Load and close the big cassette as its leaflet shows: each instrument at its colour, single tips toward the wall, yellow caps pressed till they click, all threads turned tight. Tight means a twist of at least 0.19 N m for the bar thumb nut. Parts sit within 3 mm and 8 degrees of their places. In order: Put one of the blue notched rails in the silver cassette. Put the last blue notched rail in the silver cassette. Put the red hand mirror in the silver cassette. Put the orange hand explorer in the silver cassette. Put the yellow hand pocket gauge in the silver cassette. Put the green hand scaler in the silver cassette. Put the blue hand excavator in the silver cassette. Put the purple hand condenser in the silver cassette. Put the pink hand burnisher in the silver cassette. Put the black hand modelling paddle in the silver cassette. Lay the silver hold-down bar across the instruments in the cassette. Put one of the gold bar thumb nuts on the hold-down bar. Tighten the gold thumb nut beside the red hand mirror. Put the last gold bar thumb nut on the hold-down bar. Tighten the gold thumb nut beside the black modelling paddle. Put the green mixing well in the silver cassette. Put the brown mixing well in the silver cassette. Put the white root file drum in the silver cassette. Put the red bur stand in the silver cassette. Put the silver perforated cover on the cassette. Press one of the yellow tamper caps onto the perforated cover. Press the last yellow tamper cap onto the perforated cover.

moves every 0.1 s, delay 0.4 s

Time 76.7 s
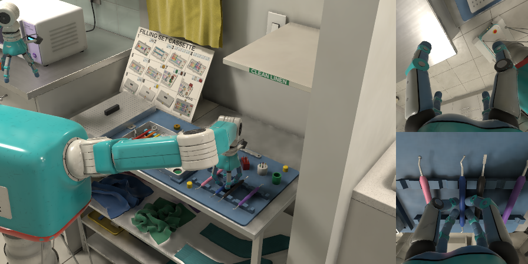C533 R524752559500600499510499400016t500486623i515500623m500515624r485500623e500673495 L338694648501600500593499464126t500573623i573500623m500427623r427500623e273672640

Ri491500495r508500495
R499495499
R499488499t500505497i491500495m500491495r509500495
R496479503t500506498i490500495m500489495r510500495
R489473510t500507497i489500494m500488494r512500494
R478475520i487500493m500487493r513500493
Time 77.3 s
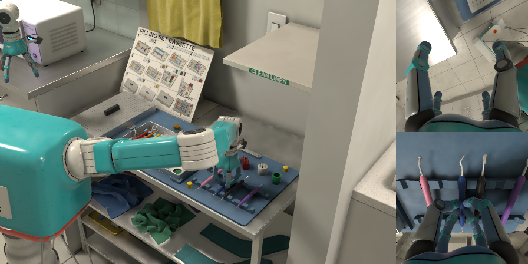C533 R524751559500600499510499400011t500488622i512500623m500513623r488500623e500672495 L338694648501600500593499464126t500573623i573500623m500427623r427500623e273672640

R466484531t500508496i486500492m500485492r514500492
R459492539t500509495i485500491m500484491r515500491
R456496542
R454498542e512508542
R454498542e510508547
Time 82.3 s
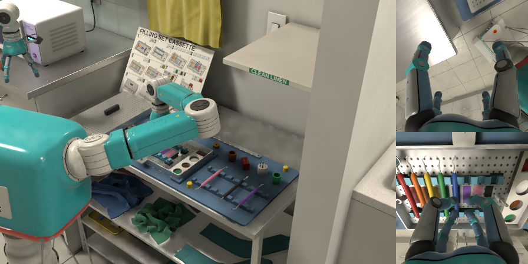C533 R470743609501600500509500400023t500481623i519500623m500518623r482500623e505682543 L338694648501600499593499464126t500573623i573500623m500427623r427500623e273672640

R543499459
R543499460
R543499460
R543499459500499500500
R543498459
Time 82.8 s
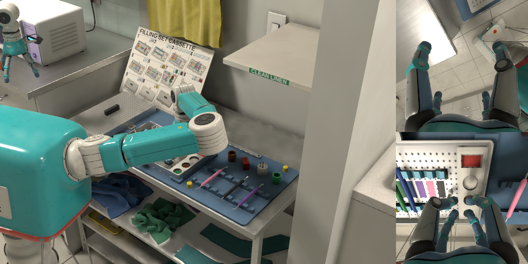C533 R493742588500600500510500400023t500481623i519500623m500518623r482500623e506677514 L338694648501600499593499464126t500573623i573500623m500427623r427500623e273672640

R543498460
R543499460
R541500461e492498482
R538500464
R533501470500499499500
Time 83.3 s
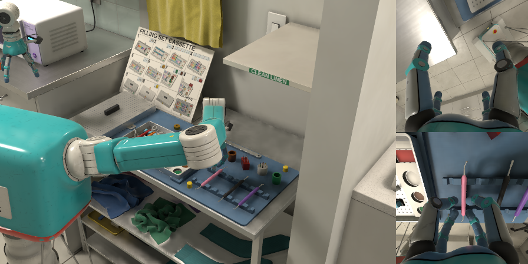C533 R517741566500600500511500401023t500481623i519500623m500518623r482500623e500672495 L338694648501600500593499464126t500573623i573500623m500427623r427500623e273672640

R526504475
R515507485
R507508493
R502505498
hold
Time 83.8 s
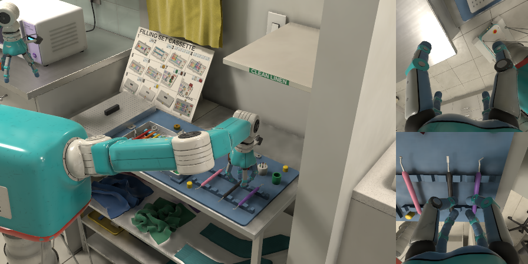C533 R538742547500600499512499401023t500481623i519500623m500518623r482500623e497671489 L338694648501600500593499464126t500573623i573500623m500427623r427500623e273672640

hold
hold
hold
hold
R500499500
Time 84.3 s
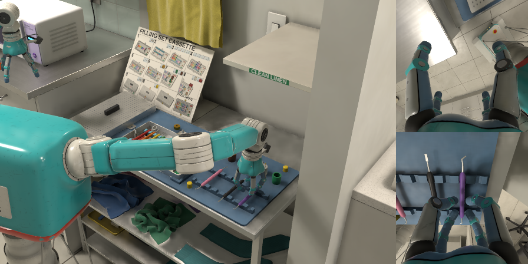C533 R541745544501600499512499401023t500481623i519500623m500518623r482500623e497671489 L338694648501600500593499464126t500573623i573500623m500427623r427500623e273672640

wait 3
R500503500500501500500
R501508500
R501511499500501500500
R500510499
R499507499
R500504500
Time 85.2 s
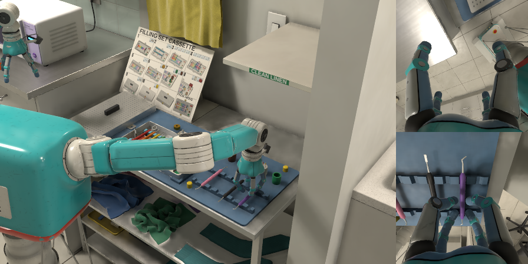C533 R541747544501600499511499401023t500481623i519500623m500518623r482500623e498672490 L338694648501600500593499464126t500573623i573500623m500427623r427500623e273672640

hold
hold
hold
Rt500506500i496500500m500495500r504500500
hold
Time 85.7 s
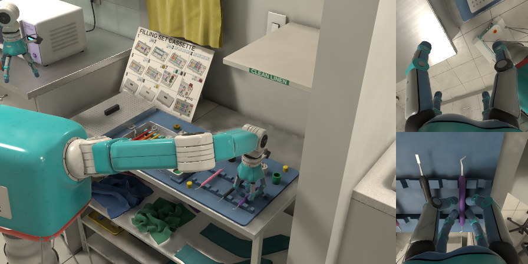C533 R541751544501600499510499401023t500481623i519500623m500518623r482500623e498672491 L338694648501600500593499464126t500573623i573500623m500427623r427500623e273672640

Rt500506500i495500500m500495500r504500500
Rt500506500i495500500m500495500r505500500
Rt500502500i495500500m500494500r505500500
Rt500500499i497500500m500500499r505500500
Ri500500499m500500499r505500500
Rt500507497i493500497m500492496r506500497
Rt500509497i490500495m500488495r509500495
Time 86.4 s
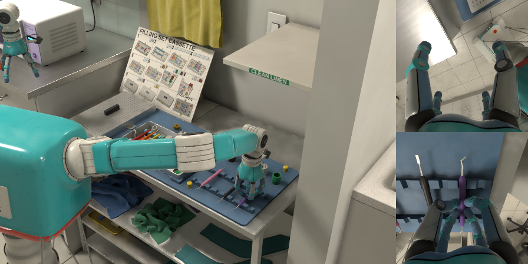C533 R541751544501600499510499401012t500488624i514500623m500514624r487500623e498672491 L338694648501600500593499464126t500573623i573500623m500427623r427500623e273672640

R500500499t500508497i489500495m500487495r509500494
R499496499t500508496i488500494m500486494r511500494
R499488499t500509495i487500493m500485492r512500493
R495480504t500510495i486500492m500484491r513500492
R488474511i485500491m500483490r514500491
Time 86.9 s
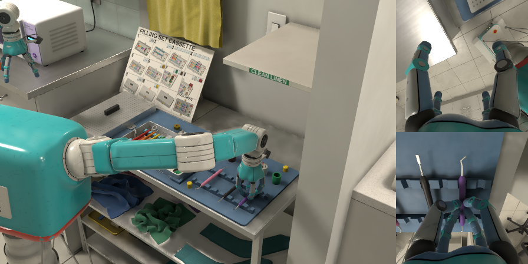C533 R541751544501600499510499401009t500490623i513500624m500513624r488500624e498672491 L338694648501600500593499464126t500573623i573500623m500427623r427500623e273672640

R477476521t500510494
R465484532
R457492539
R454496542
R453498543
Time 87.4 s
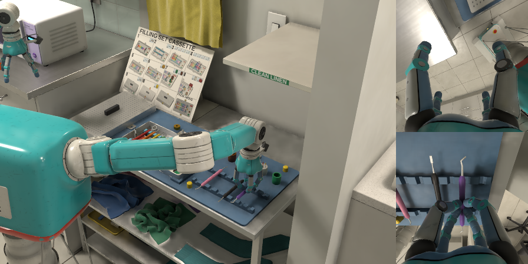C533 R538742548501600499510499401009t500490623i513500623m500512624r488500623e497671490 L338694648501600500593499464126t500573623i573500623m500427623r427500623e273672640

R453499542
R453499542
R453499543
R453499543e510509546
R454499542e506507551
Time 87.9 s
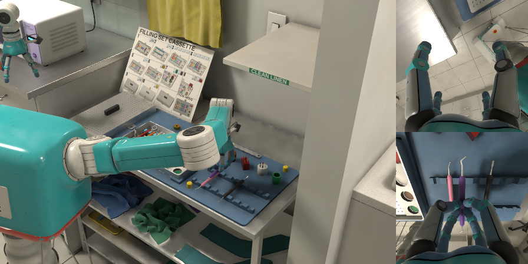C533 R514740570501600499510499401009t500490623i513500623m500513624r488500623e503674501 L338694648501600500593499464126t500573623i573500623m500427623r427500623e273672640

R454498542e502506554
R455500541
R461503537
R468507530
R478510519
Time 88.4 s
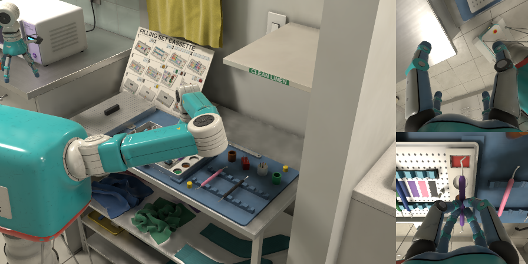C533 R488740594501600500510500401009t500490623i513500623m500513624r488500623e507678527 L338694648501600500593499464126t500573623i573500623m500427623r427500623e273672640

R489512509
R496510502
R499505500
hold
hold
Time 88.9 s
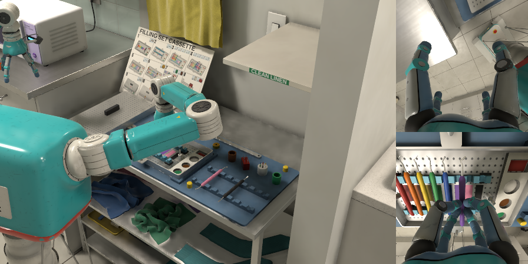C533 R470744610501600500510500400009t500490623i513500623m500513624r488500623e504683547 L338694648501600500593499464126t500573623i573500623m500427623r427500623e273672640

hold
hold
hold
R500498498
hold
hold
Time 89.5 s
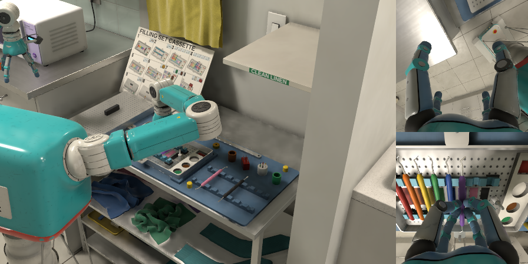C533 R470746610501600500510500400009t500490623i513500623m500513624r488500623e504684547 L338694648501600500593499464126t500573623i573500623m500427623r427500623e273672640

hold
R499503500
R499506500499500501500
R500507499
R500507499
R499506499
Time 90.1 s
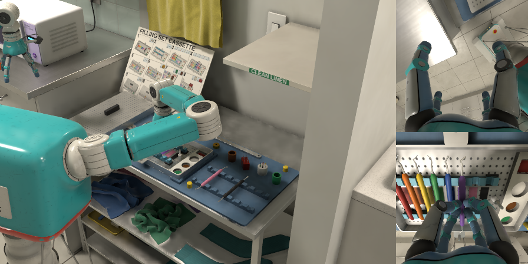C533 R470747610501600500510500400009t500490623i513500623m500513624r488500623e504684547 L338694648501600500593499464126t500573623i573500623m500427623r427500623e273672640

R499503499
R499501499
Rt500512494i483500491m500482489r516500491
Ri482500490m500481488r517500490
hold
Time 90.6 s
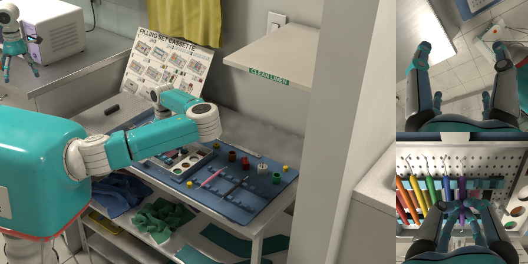C533 R470751610500600499510499400009t500490623i513500623m500512624r488500623e505686547 L338694648501600500593499464126t500573623i573500623m500427623r427500623e273672640

Ri483500490m500481489
Rt500507495i488500493m500487492r511500493
Rt500498499i498500498m500498497r501500498
Rt500492500i505500500m500505499r494500500
R500500500t500491500i506500500m500506499r493500500
Rt500491501i507500501m500507500r493500501
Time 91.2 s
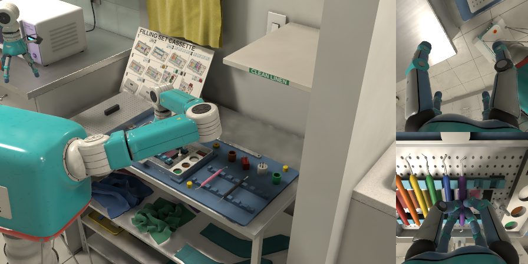C533 R470751610500600499510499400009t500490623i513500623m500512624r488500623e505686547 L338694648501600500593499464126t500573623i573500623m500427623r427500623e273672640

Rt500497501i503500501m500504501r497500501
Ri501500500
Rm500500501
Rm500499500
R500498499
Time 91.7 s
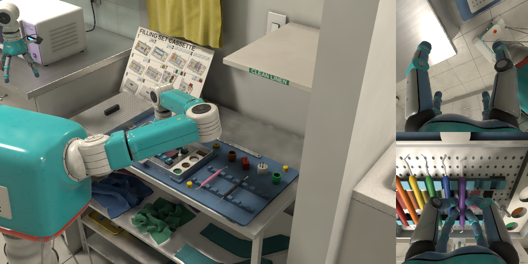C533 R470751610500600499510499400024t500481623i518500623m500518623r481500623e505686548 L338694648501600500593499464126t500573623i573500623m500427623r427500623e273672640

R500492499
R501485498
R505480493
R512478486
R522481476
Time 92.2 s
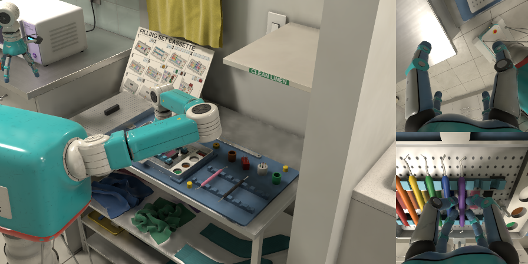C533 R470751610500600499510499400024t500481624i519500623m500519624r481500623e505685547 L338694648501600500593499464126t500573623i573500623m500427623r427500623e273672640

R531488467
R537494461500499500500
R539497460
R539499459
R539499459
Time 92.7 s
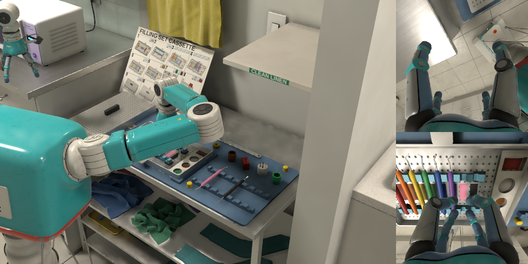C533 R477741603500600499510499400024t500481624i519500623m500519623r481500623e507680534 L338694648501600499593499464126t500573623i573500623m500427623r427500623e273672640

R537500461500500499500
R534501465
R528504471
R522507477500500500500
R514509485
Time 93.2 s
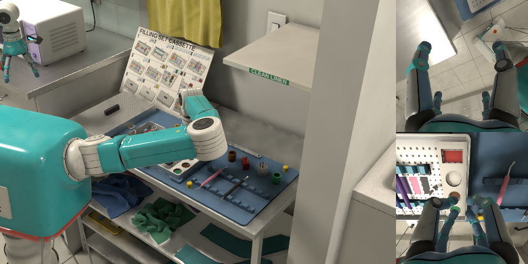C533 R499741581500600499511499401024t500481624i519500623m500519623r481500623e505676507 L338694648501600499593499464126t500573623i573500623m500427623r427500623e273672640

R507508493
R503505497
hold
hold
hold
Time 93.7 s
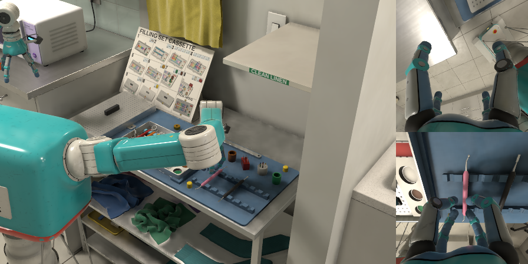C533 R511745568500600499511499401024t500481624i519500623m500519623r481500623e502673498 L338694648501600500593499464126t500573623i573500623m500427623r427500623e273672640

hold
hold
R499499501
hold
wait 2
R500503499
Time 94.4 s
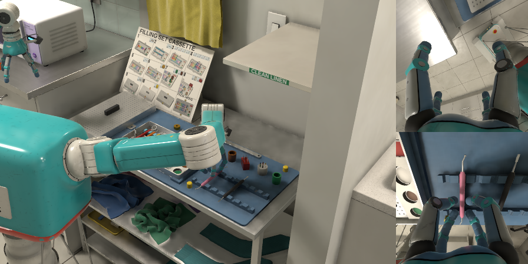C533 R512746568501600499511499401024t500481624i519500623m500519623r481500623e502673499 L338694648501600500593499464126t500573623i573500623m500427623r427500623e273672640

R501508499501501500500
R501510499
R501510499
R500507499
R500504500
hold
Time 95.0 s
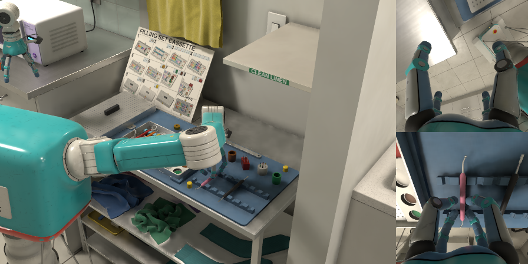C533 R512749568501600500510500401024t500481624i519500623m500519623r481500623e502674499 L338694648501600500593499464126t500573623i573500623m500427623r427500623e273672640

R500500499
hold
hold
hold
hold
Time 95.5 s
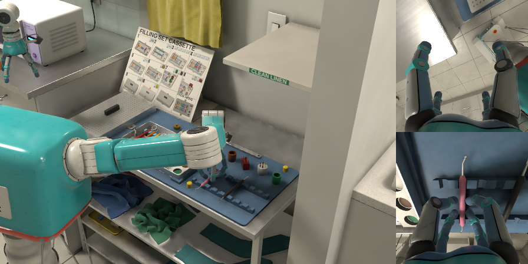C533 R512752568501600500510500401024t500481624i519500623m500519623r481500623e502674500 L338694648501600500593499464126t500573623i573500623m500427623r427500623e273672640

Rt500506500i495500500m500494500r506500500
hold
Rt500506499i495500500m500494499r506500499
Rt500506499i495500500m500494499r506500499
Rt500501499i498500499m500498499r502500499
Rt500505497i493500496m500492496r507500496
Rt500506497i491500495m500490495r509500495
hold
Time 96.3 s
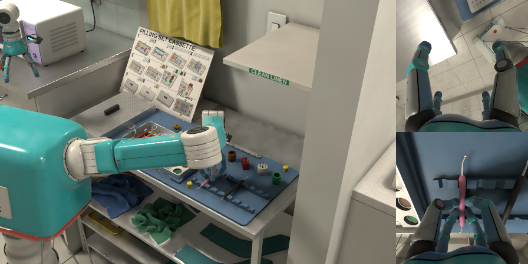C533 R512752568501600500510500401014t500487624i514500624m500514624r486500624e502674500 L338694648501600500593499464126t500573623i573500623m500427623r427500623e273672640

R500495500i492500496r509500496
R500488500t500506497i490500495m500489494r510500495
R496479503t500507496i489500494m500488494r512500494
R489473510t500508496i489500494m500487493r513500493
R478476521t500509495i488500493m500486492r514500492
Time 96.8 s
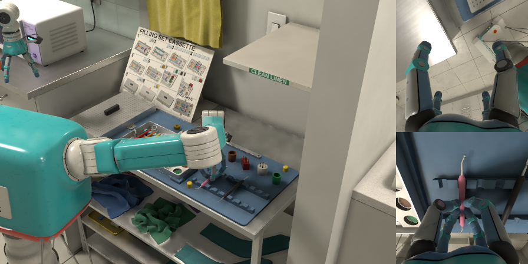C533 R512751568501600500510500401011t500488623i513500623m500513623r488500623e502674500 L338694648501600500593499464126t500573623i573500623m500427623r427500623e273672640

R467484533i486500492m500485491r515500491
R460491540e512509540
R457495543t500510494m500484491r516500491e510508549
R457498543e506507554
R458500542
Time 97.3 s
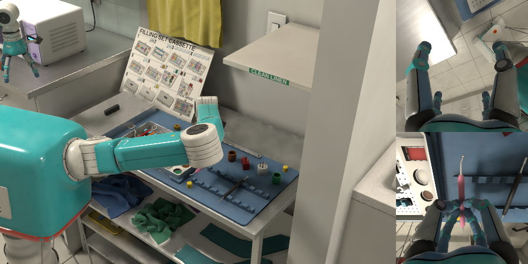C533 R503740577501600500510500401010t500489622i512500622m500512623r488500623e504675505 L338694648501600500593499464126t500573623i573500623m500427623r427500623e273672640

R463503537
R469507530500500500500
R479511520
R490513510
R497510502
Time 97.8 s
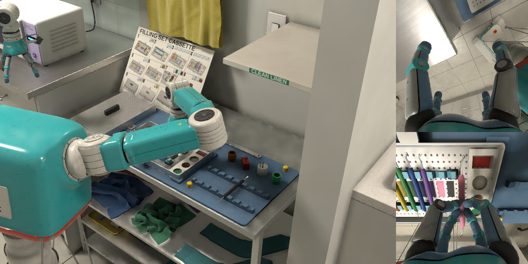C533 R481740600501600500510500401009t500489622i512500622m500512623r489500622e507680533 L338694648501600500593499464126t500573623i573500623m500427623r427500623e273672640

R499504499
hold
hold
hold
hold
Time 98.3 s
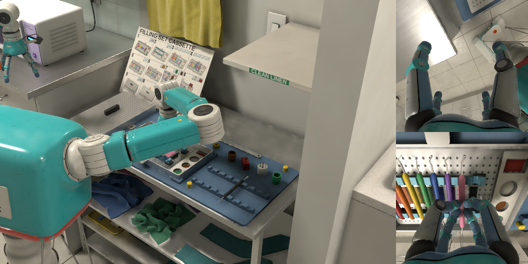C533 R475746606501600500510500400009t500490622i512500622m500512622r489500622e506683541 L338694648501600500593499464126t500573623i573500623m500427623r427500623e273672640

hold
R500498499
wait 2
R500504499502501499500
R499510498503501498500
R499510498
R499507499
R500505499
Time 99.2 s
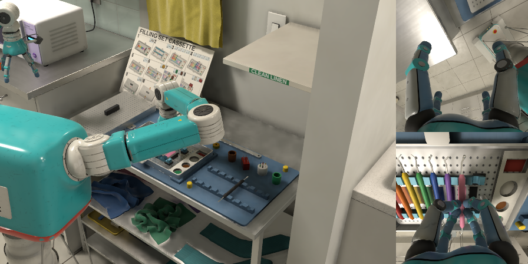C533 R475746606501600500510500400009t500489622i512500622m500512623r489500623e506683541 L338694648501600500593499464126t500573623i573500623m500427623r427500623e273672640

R500504499
hold
hold
hold
Rt500508496i487500493m500486492r514500492
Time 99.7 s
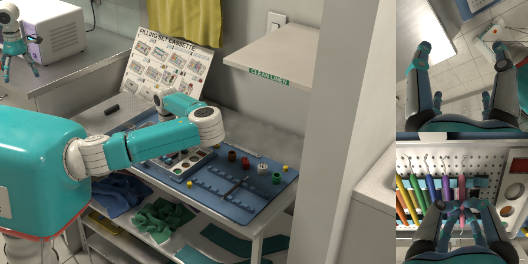C533 R475751606503600503509503400009t500489622i512500622m500512623r488500623e506685540 L338694648501600500593499464126t500573623i573500623m500427623r427500623e273672640

Rt500502499i495500497m500494496r506500496
Rt500495501i503500500m500503500r497500500
Rt500492501i506500501m500506500r493500500
Rt500492502i507500502m500507501r493500501
Rt500494501i506500501m500507501r493500501
Rt500498500i502500500m500504500
Rt500500499m500501500r497500501
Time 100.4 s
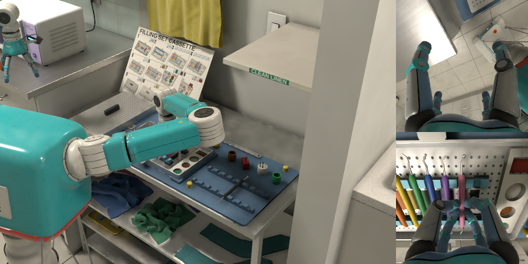C533 R475751606503600503509503400015t500485622i514500622m500514622r486500622e506685541 L338694648501600500593499464126t500573623i573500623m500427623r427500623e273672640

Rt500501500m500499500
hold
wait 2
R499495499
R499489499
R503482496r499500500
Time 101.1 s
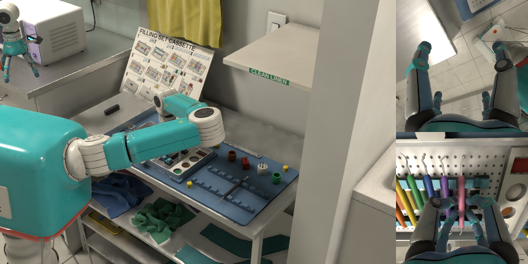C533 R475752606502600503509502400024t500481623i519500623m500519623r481500623e506685541 L338694648501600500593499464126t500573623i573500623m500427623r427500623e273672640

R510476491r501500500
R519477481
R529484470
R538491463499500500500
R541496460
R542498460499499501500
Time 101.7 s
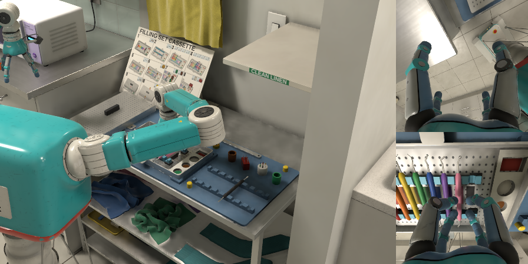C533 R478744603502600503509502400024t500481623i519500623m500519623r480500624e507681534 L338694648501600499593499464126t500573623i573500623m500427623r427500623e273672640

R542499459
R543499459
R542499459
R541499460499499500500
R540500462
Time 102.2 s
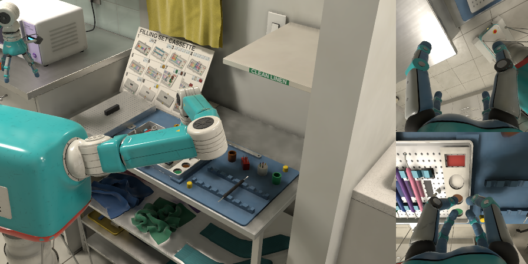C533 R499741583502600501510501400024t500481623i519500623m500519623r481500624e505676508 L338694648501600499593499464126t500573623i573500623m500427623r427500623e273672640

R535502467e492498483
R528505473500500500500
R520508481
R511510488
R505507494
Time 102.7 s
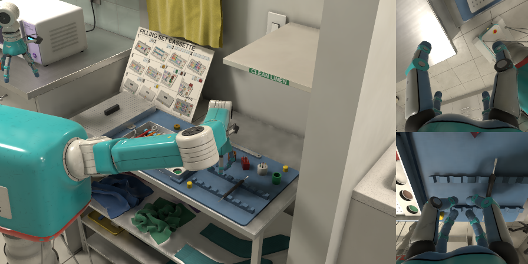C533 R522741561501600500511500401024t500481623i519500623m500519623r481500624e499671493 L338694648501600499593499464126t500573623i573500623m500427623r427500623e273672640

R502502498
hold
R499499500
hold
hold
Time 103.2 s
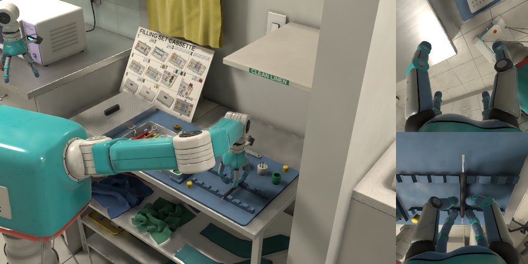C533 R530745554501600500511500401024t500481623i519500623m500519623r481500624e498671491 L338694648501600500593499464126t500573623i573500623m500427623r427500623e273672640

hold
R500499500
hold
hold
R499499500
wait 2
R500503499499500501500
R500508499499501501500
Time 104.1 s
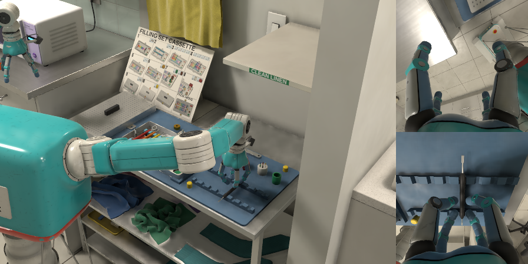C533 R530746554501600500511500401024t500481623i519500623m500519623r481500624e498672491 L338694648501600500593499464126t500573623i573500623m500427623r427500623e273672640

R500510499
R500510499
R500507499
R500504500
hold
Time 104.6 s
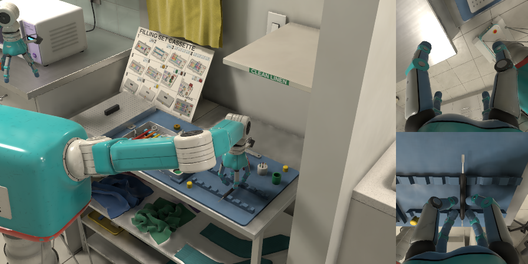C533 R530748554500600499510499401024t500481623i519500623m500519623r481500624e499672492 L338694648501600500593499464126t500573623i573500623m500427623r427500623e273672640

R500500499
hold
hold
Rt500505500i496500500m500496500r505500500
Ri495500500m500495500r506500500
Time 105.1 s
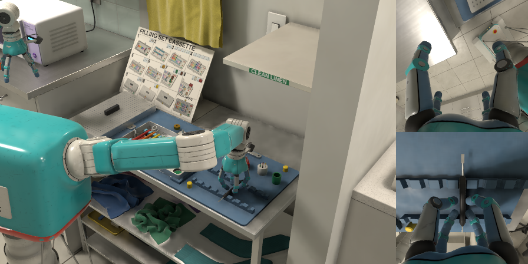C533 R530752554500600499510499401024t500481623i519500623m500519623r481500624e499672493 L338694648501600500593499464126t500573623i573500623m500427623r427500623e273672640

Rt500506500m500495500r506500500
Rt500506500i495500500m500495500r506500500
Rt500501499i499500499m500498499r503500499
Rt500505497i492500496m500492496r508500495
R500498499t500506496i491500495m500491495r509500494
R500492500r508500496
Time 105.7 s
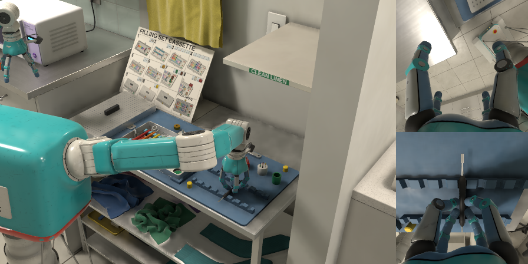C533 R530752554500600499510499401015t500486624i515500623m500515624r486500624e499672493 L338694648501600500593499464126t500573623i573500623m500427623r427500623e273672640

R499484500i492500496m500492496r508500496
R496476503t500505497i491500495m500490495r509500495
R490470508t500506497i489500495m500489494r510500495
R479472519t500507496i488500494m500487493r512500494
R469479530t500508496i487500493m500486492r513500493
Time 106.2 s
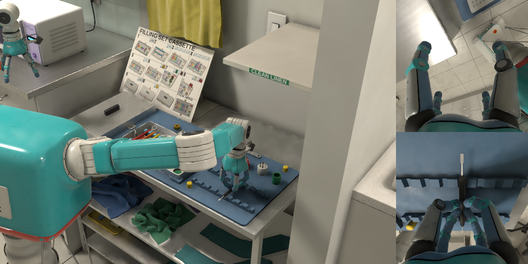C533 R530748554500600499510499401011t500488622i513500622m500513623r488500623e499672492 L338694648501600500593499464126t500573623i573500623m500427623r427500623e273672640

R462488537i486500492m500485491r514500492
R459495539
R457498540
R457498540
R458499541e511508541
